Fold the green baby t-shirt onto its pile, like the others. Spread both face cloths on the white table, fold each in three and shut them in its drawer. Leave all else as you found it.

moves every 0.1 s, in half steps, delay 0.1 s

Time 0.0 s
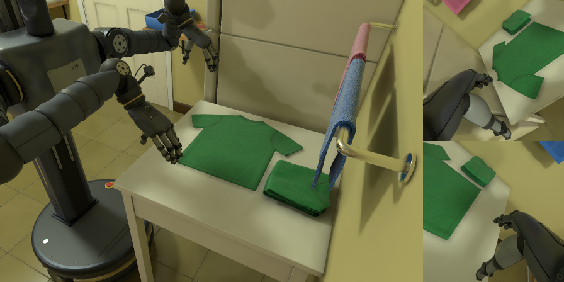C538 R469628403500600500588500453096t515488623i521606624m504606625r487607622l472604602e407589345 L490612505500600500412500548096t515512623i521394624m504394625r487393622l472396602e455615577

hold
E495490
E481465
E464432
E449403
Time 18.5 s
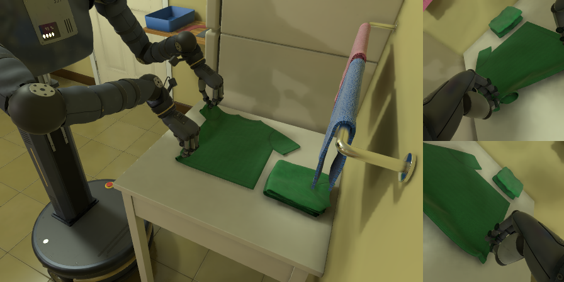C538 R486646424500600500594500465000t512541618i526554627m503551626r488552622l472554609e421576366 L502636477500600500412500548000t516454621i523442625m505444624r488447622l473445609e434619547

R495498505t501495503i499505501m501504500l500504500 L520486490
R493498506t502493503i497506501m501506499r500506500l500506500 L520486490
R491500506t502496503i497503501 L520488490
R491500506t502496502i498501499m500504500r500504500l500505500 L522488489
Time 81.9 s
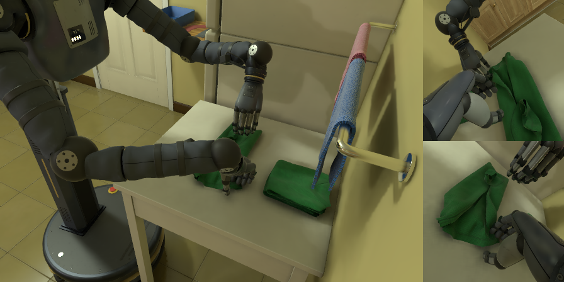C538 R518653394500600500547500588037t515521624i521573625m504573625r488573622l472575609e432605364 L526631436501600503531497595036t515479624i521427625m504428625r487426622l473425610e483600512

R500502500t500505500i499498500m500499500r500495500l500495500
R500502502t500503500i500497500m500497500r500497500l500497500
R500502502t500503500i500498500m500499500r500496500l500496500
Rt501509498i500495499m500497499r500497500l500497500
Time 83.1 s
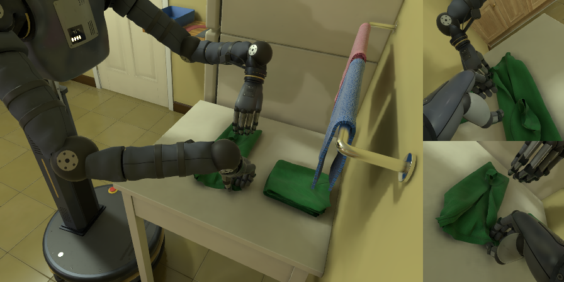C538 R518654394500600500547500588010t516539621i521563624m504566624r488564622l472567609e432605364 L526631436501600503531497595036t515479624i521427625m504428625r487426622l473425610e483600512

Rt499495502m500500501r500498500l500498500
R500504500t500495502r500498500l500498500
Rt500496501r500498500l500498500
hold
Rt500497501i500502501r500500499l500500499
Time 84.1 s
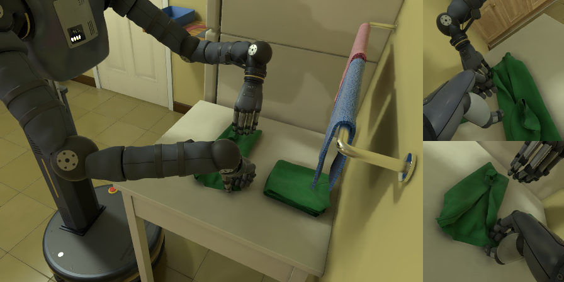C538 R518653394500600500547500588014t515534624i521562625m504565625r488561622l472563609e432605365 L526630436501600503531497595036t515479624i521427625m504428625r487426622l473425610e483600512

R500504500i499494498
Rt501507497i500495498m500497499r500498500l500498500
R500504500
hold
hold
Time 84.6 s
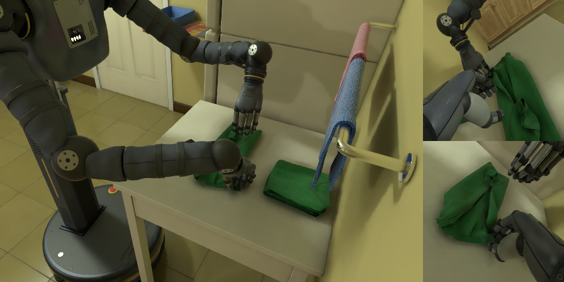C538 R519654395500600500547500588001t516544621i521559624m504561624r488558622l472560609e432605365 L526630436501600503531497595036t515479624i521427625m504428625r487426622l473425610e483600512

R500506500
hold
hold
Rm500499500
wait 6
R498498498
R496490498
R496482498
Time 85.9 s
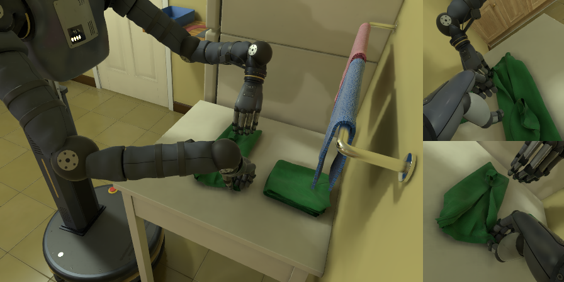C538 R518653394500600500547500588001t516544621i521559624m504561624r488558622l472560609e432605364 L526631436501600503531497595036t515479624i521427625m504428625r487426622l473425610e483600512

R496478498
R494476496
R492478496
R490480496
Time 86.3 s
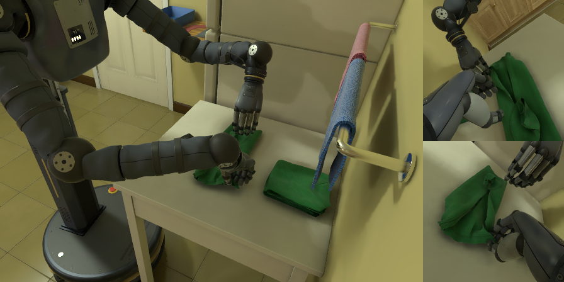C538 R517648394500600500547500588001t516544621i521559624m504561624r488558622l472560609e431604362 L526630436501600503531497595036t515479624i521427625m504428625r487426622l473425610e483600512

R490484496
R488486496
R482488496
R476490497
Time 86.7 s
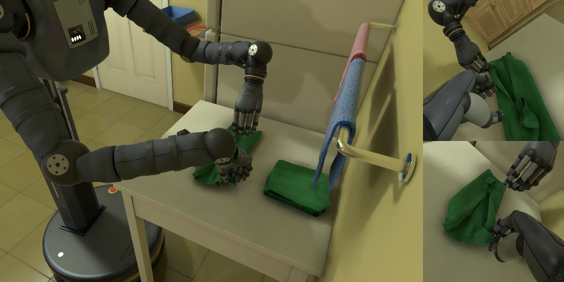C538 R515645393500600500547500588001t516544621i521559624m504561624r488558622l472560609e429605361 L526630436501600503531497595036t515479624i521427625m504428625r487426622l473425610e483600512

R470494499
R466496499
R468496499
R474498493
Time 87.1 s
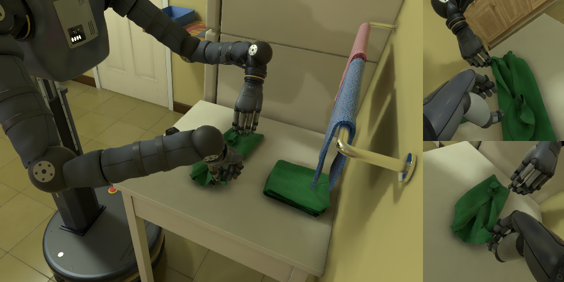C538 R507644393500600500547500588001t516544621i521559624m504561624r488558622l472560609e422607357 L526630436501600503531497595036t515479624i521427625m504428625r487426622l473425610e483600512

R480498488
R484502484
R486504482
R486504480
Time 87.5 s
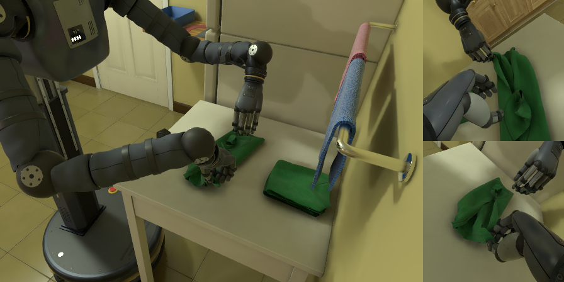C538 R504644390500600500547500588001t516544621i521559624m504561624r488558622l472560609e419607355 L526631436501600503531497595036t515479624i521427625m504428625r487426622l473425610e483600512

R486506480
R486508480
R486508480
R488508480
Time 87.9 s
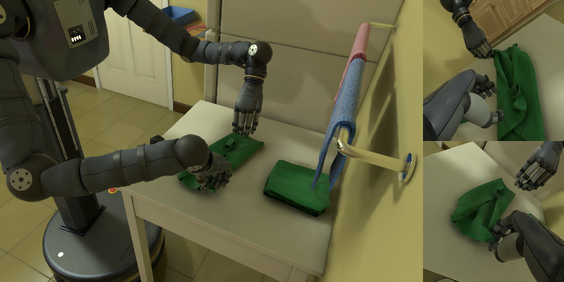C538 R500645385500600500547500588001t516544621i521559624m504561624r488558622l472560609e415607352 L526631436501600503531497595036t515479624i521427625m504428625r487426622l473425610e483600512

R488510480
R490510482
R490510482
R492508484
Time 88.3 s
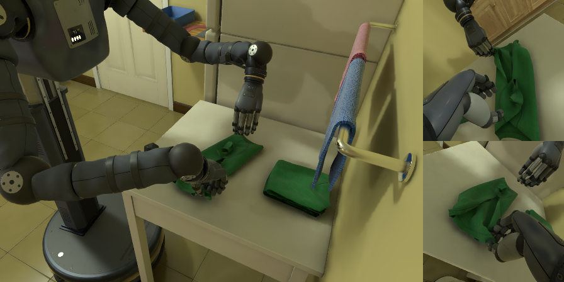C538 R498647381500600500547500588001t516544621i521559624m504561624r488558622l472560609e413608351 L526630436501600503531497595036t515479624i521427625m504428625r487426622l473425610e483600512

R492508486
hold
R498502498
hold
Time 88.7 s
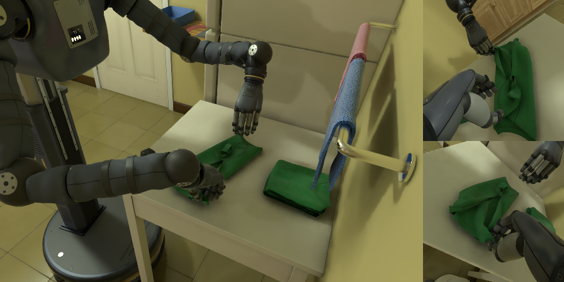C538 R497649379500600500547500588001t516544621i521559624m504561624r488558622l472560609e411608350 L526631436501600503531497595036t515479624i521427625m504428625r487426622l473425610e483600512

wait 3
R500500500 L504500500500502500500
R500502498 L506500500500504500500
R500504498 L508502500500506500500
R498504500500502500500t501506498 L510502502500506500500
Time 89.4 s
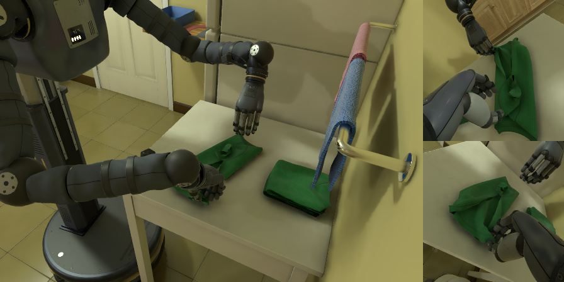C538 R497649379500600500547500588001t516544621i521559624m504561624r488558622l472560609e411608350 L527631436501600503533497594036t515479624i521427625m504428625r487426622l473425610e484599511

R498502500t500502500i499497500m500499500r500501500l500501500 L512500502498508500500
Rt500492502i500503501m500503501r500506500l500506500 L512500500498508500500
Rt499485503i500506501m500505501r500508500l500508500 L512502500500508500500
R498500500t499485503m500504501r500506500 L514502502500508500500t500499500r500501500
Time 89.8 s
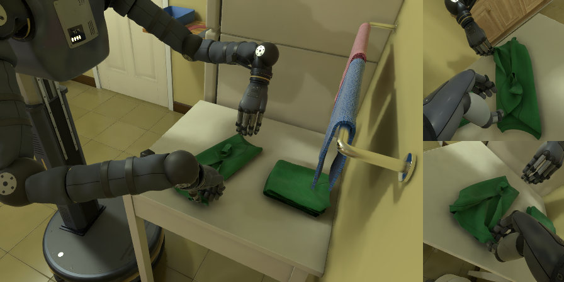C538 R496650379500600500548500588010t516537623i521562625m504563625r488563622l472565609e410608350 L530631436501600502539498592036t515479624i521427625m504428625r487426622l473425610e486597509

Rt499486502i500508501m500507501r500508500l500508500 L516502502500510500500t501500500i500501500
Rt500494500i500503500m500503500r500503500l500503500 L514502500498510502500
R500492502t500495500i500505500m500505500r500505500l500505500 L514502500498510502500
R500484502500502498500i500502500m500502500r500502500l500502500 L516500502500510500500l500501500
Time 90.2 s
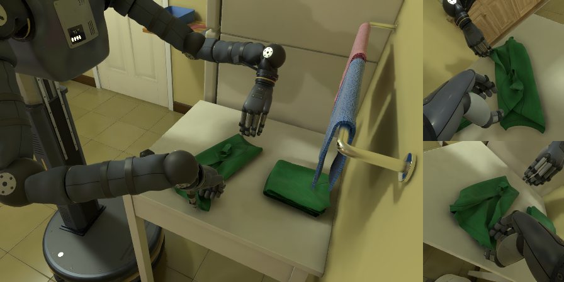C538 R496649379500600500548500588027t515526624i521568625m504568625r488569622l472571609e410608350 L533632436500600501545499589036t515478624i521428625m504428625r488427622l473425610e487595506

R502472504500504498500t500497500i500503500m500503500r500503500l500503500 L518502502500510500500m500501500
R502462508500504500500t500497500i500502500m500502500r500502500 L518502500498510500500
R504458512 L516502500500510500500
R504464514500504500500 L516502502500510500500r500501500
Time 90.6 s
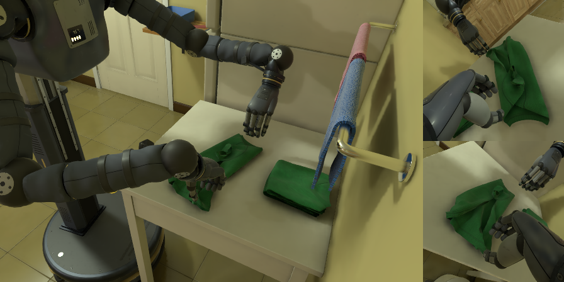C538 R497642380500600500550500587035t515522624i521571625m504572625r488572622l472574609e411606348 L537632436500600501552499585035t515478624i521428625m504428625r488427622l472426610e490589501

R506472520500506500500 L514502502500510500500t500495500i500502500m500501500
R511478528500506498500 L514502502500510500500t499500500i500499500
R517482544498508498500 L514500502498508500500t499500500i500501500m500499500
R521484558498508498500 L512502500498508500500m500499500
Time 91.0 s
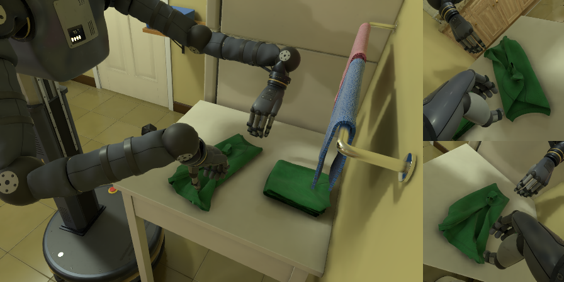C538 R499636387501600499554500584035t515521624i521572625m504572625r488572622l472574609e413607350 L540633436500600500558500581033t515477624i521428625m504429625r488428622l472426610e492585496

R526486569498508496500 L512502500500508500500m500499500
R530488575498508496500t500501500m500499500 L512502502500506500500m500501500
R534490581498508498500 L508500500500506500500
R534490583498510498500 L506500502
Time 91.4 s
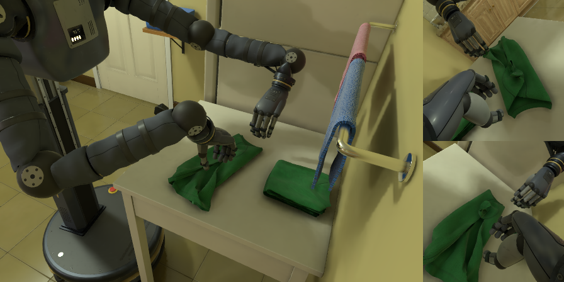C538 R505634401503600497559500581035t515522624i521572625m504571625r488572622l472574609e419608355 L542633437500600500562500578034t515478624i521429625m504429625r488428622l472426610e493581492

R534492583498510496500 L504500502500502500500
R532494579498508496500i500499500r500499500
R530496571498506496500
R527498563500506496500
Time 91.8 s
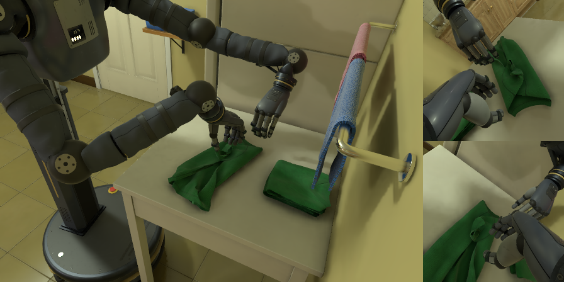C538 R513633420505600495564501576034t515522624i521571625m504571625r488572622l472574609e430609369 L543633437499600500563500577033t515478624i521429625m504429625r488428622l472426610e494578490

R525500559500506498500
R525500557498506498500
R525498553498506498500
R523500551500504498500
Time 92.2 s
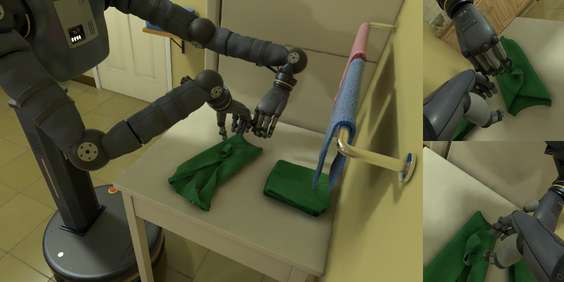C538 R518633431506600494568500574033t515522624i521571625m504571625r488571622l472574609e435608376 L543633437500600500563500577033t515478624i521429625m504429625r488428622l472426610e494578490

R523500549500504498500
R523498547498504498500 Li500496501
R519500542498504500500
R519500540500504500500e521486526 L500500500500500498500
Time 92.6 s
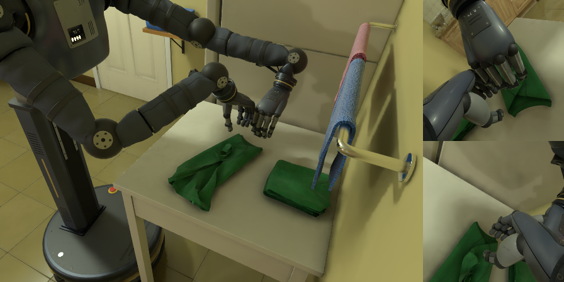C538 R524633443507600493570500571033t515522624i521571625m504571625r488571622l472574609e441606386 L543633437499600500563500577034t515478624i521428626m504429625r488428622l472426610e494578490

R517500538500504498500e522478511 Li500501500
R517500534e524474505
R515502530500502498500e524474505
R513502526e520476504
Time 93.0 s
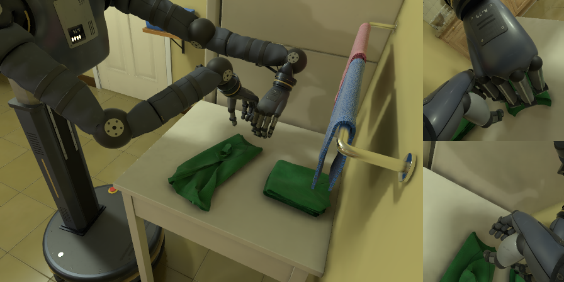C538 R527633450507599492572500569033t515522624i521571625m504571625r488571622l472574609e447601388 L543633437500600500563500578033t515478624i521429626m504429625r488428622l472426610e494579491

R506500516500502500500e512486502
hold
hold
L500498500
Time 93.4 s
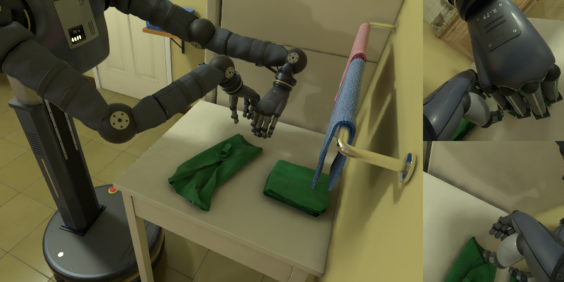C538 R528633453507599492573500569033t515522624i521571625m504571625r488571622l472574609e448599389 L543633437500600500563500578033t515478624i521429626m504429625r488428622l472426610e494579491

hold
hold
R500504500 L500504500
R500518500e500518500 L500518500e500516498
R500534500e500536500 L500534500e500534500
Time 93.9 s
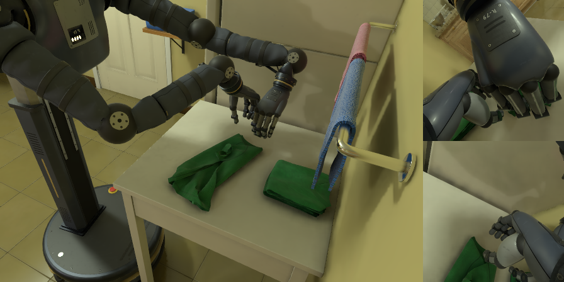C538 R528634452507599492573500569033t515522624i521571625m504571625r488571622l472574609e448600389 L543634437500600500563500578033t515478624i521429626m504429625r488428622l472426610e494580490

R500546498e500544500 L500546500e500542500
R500544500e498542500 L502544500e500540498
R500538500e500540500 L500538500e500538498
R498524500e502530498 L498524500e502532502
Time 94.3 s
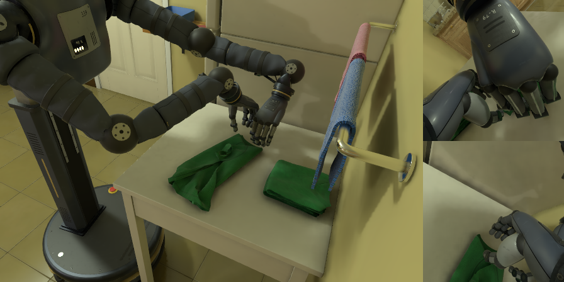C538 R528642452507599492573500569033t515522624i521571625m504571625r488571622l472574609e448608389 L543642437500600500563500578033t515478624i521429626m504429625r488428622l472426610e494587490

Re502514498 Le502516504
R500500500 L500500500
hold
hold
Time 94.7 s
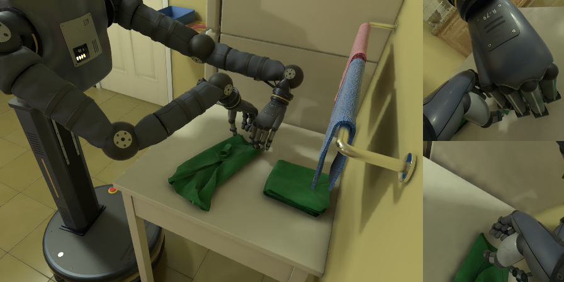C538 R528645452507599492573500569033t515522624i521571625m504571625r488571622l472574609e448611389 L543645437500600500563500578033t515478624i521429626m504429625r488428622l472426610e494591491

hold
R498506500 L498506500
R498512500500500502500i500501500m500501500r500501500e502494492 L498512500i500499500m500499500
R496516500e506490490 L498516498498500502500
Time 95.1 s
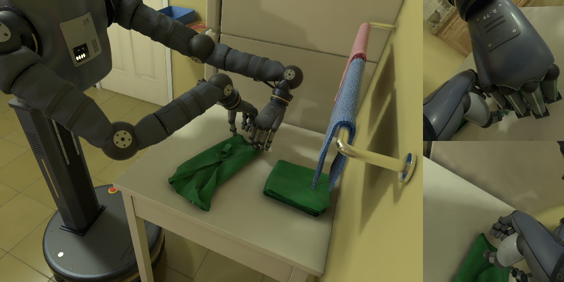C538 R528647453507599492573500569034t515522624i521571625m504571625r488571622l472574609e448611388 L543647437500600500563500578033t515478624i521429626m504429625r488428622l472426610e494591490

R496518498498500502500t500499500e504492490 L498518498
R496520498500500504500e504496494 L498520498
R496518500500500504500e504494494 L498520498498500500500
R496516500e504494494 L498516498
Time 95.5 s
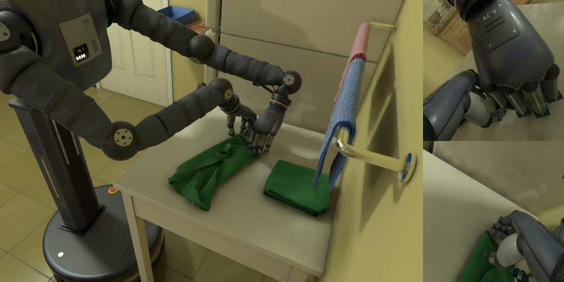C538 R527651452504600492573503569035t515522624i521572625m504572625r488572622l472574609e449610386 L542651436499600499563502578034t515478624i521428626m504428625r488428622l472426610e493591488

R498512498e504494494 L498512498
R498508498500500502500 L498508500
hold
L500502502500500502500
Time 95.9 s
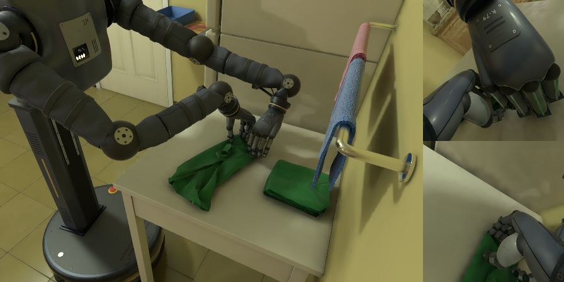C538 R527653452503600492573503569035t515522624i521572625m504572625r488572622l472574609e449609386 L542652436499600498563502577034t515478624i521429626m504429625r488428622l472426610e493592488

hold
Li500500499
hold
R500502500
R500504500 L500504500i501499500m500499500
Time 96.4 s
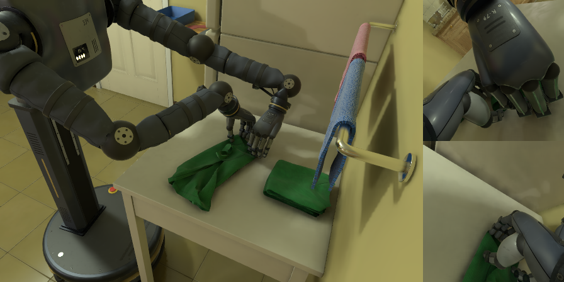C538 R527653452503600492573503569035t515522624i521572625m504572625r488572622l472574609e449609386 L542652436498600498563503577034t515478624i521428625m504428625r488428622l472426610e493590487

hold
R500504500
Rt501500500
R500504500 L500504500i500500501
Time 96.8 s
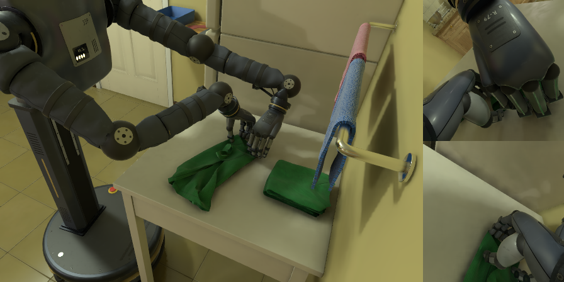C538 R527653452503600492573503569035t515521624i521571625m504572625r488572622l472574609e449609386 L542653436498600498563503577034t515478624i521428625m504428625r488428622l472426610e493590486

Lm500499501
Rr500498500l500498500 Lt500499500i500502501m500501501r500501500l500501500
R500506500t501506499i500497499m500498499r500494500l500494500 Lt501494499i500502499m500501500r500505500l500505500
Rt501513498i500494499m500496499 Lt501487498i500505499m500503500
R500506498t502517497i500492499m500495499 Lt501486497i499506498m500504499r500504500l500505500
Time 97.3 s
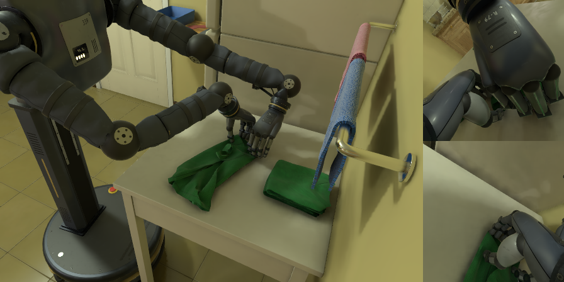C538 R527653452503600492573503569029t515525624i521569625m504570625r488568622l472569609e449609386 L542653436498600498563503577027t515472624i521430625m504430625r488432622l472430610e493590486

Rt501515497i500493499r500498500 Lt501489497i499506499r500502500
Rt501511497i500494499m500496499r500497500l500497500 L500506500t501493498i500505499m500503499r500503500l500503500
Rt500505499i500495499m500496500r500496500l500496500 Lt500495499i500504500m500503500
R500506500t500501500r500496500 Lt500496499i500504499l500502500
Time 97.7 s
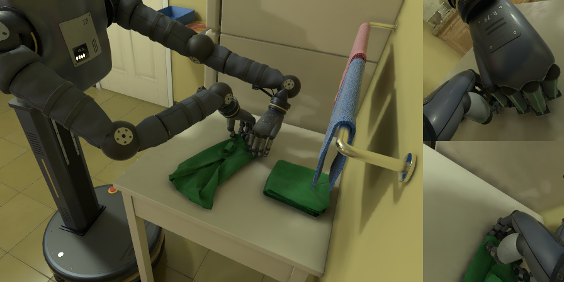C538 R527654452503600492573503569010t516539621i521563624m504565624r488564622l472566609e449609386 L542653436498600498563503577011t516461621i521436624m504434624r488435622l472433610e493590486

Rt500499501i500498500r500497500l500497500 Lt500497500i500503500r500502500l500502500
Rt500497501r500497500l500497500 Lt500500501m500502500r500503500l500503500
R500506498i500500501
Rt500496502 L500506502r500502500l500502500
Rt500498501r500499500 Lt500499500i500502500m500502500r500502500l500502500
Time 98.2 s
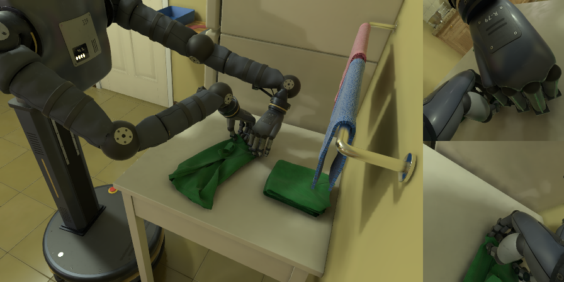C538 R527654452504600492573503569011t515537622i521562624m504563624r488560622l472562609e449609386 L542653436498600498563503577008t516460622i521438624m504436624r488438622l472436610e493590486

Rt501504499i500497499m500498500l500499500 Lt500497499i500503500m500502500
Rt501509497i500494498m500496499r500499500 L502508502t500494498i500504499m500503500
Rt501510497r500499500l500499500 Lt500493498i500505499m500503500r500501500l500501500
Ri499494499l500499500 Lt500493498i500505499m500503500r500501500
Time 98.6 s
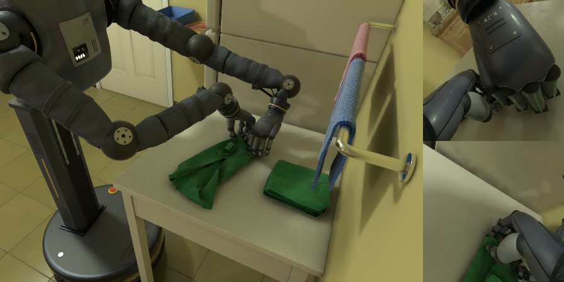C538 R527654452504600492573503569008t516538622i521560624m504562624r488559622l472561609e449609386 L542653436498600498563503577006t516459621i521439624m504437624r488440622l472438610e493590486

Rt501507498m500498500r500499500l500499500 L502506502i500505499m500503500r500502500l500501500
Rr500499500l500499500 Lt500494498i500506499l500502500
Rt501507498i500495499m500498500r500498500l500498500 Lt500493498m500503500r500502500
Ri500494499m500498500r500498500l500498500 Ll501502500
Rm500498500r500498500l500498500 Li499506498m500503499r500502500
Rt501507498m500498500r500498500l500498500 Lt501492497i499507498m500504499l500502500
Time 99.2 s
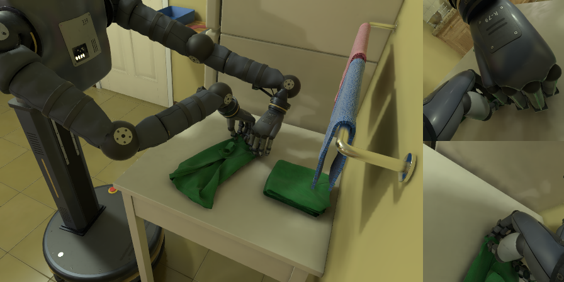C538 R527653452504600492572503569000t515542621i521557625m504557624r488556622l473558609e449609386 L542653436498600498563503577001t516457622i521441625m504440624r488443622l473441610e493589485

Ri500493498m500498500r500498500 Lr500502500
Rt502509497m500498500l500498500
Rm500497500r500498500 L502506502
Ri500492498m500497499 Lt501491497i500507498
Rt501509497l500499500 Ll500501500
Rt501510497m500497499r500499500l500499500 Lm500504499
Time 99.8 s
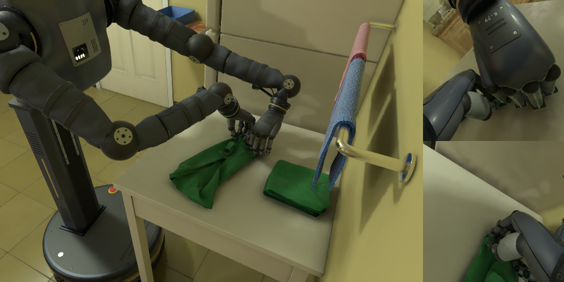C538 R527653452504600492573503569000t515542622i521557625m504556624r488553622l473555609e449609386 L542653436498600498563503577000t516457622i521441625m504441624r488445622l472443610e493590486

R500506498i499492497 Li500508497r500501500
Rt501511496i499491497r500499500l500499500 Lt501491496
Rm500497499r500498500l500498500 L500508502l501501500
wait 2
Rm501496499
